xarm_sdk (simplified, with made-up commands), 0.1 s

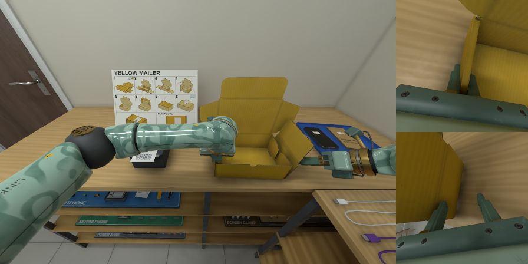R 506 -351 58, 54 53 -65, 30 -84 -45, 60. L 569 -68 25, 48 -5 -87, -8 -100 1, 9. Base. Head 0 37. Camera 208 0 411, 80 0 -60, 0 -100 0
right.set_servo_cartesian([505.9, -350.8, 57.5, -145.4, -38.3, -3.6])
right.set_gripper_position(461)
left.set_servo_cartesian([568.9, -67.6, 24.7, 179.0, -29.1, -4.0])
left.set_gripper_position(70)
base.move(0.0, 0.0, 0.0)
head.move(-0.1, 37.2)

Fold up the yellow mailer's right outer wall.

right.set_servo_cartesian([546.8, -343.7, 79.6, -141.6, -37.5, -3.9])
right.set_gripper_position(462)
left.set_servo_cartesian([570.2, -67.3, 21.7, 179.6, -30.0, -4.8])
left.set_gripper_position(0)
base.move(-0.1, 0.0, 0.0)
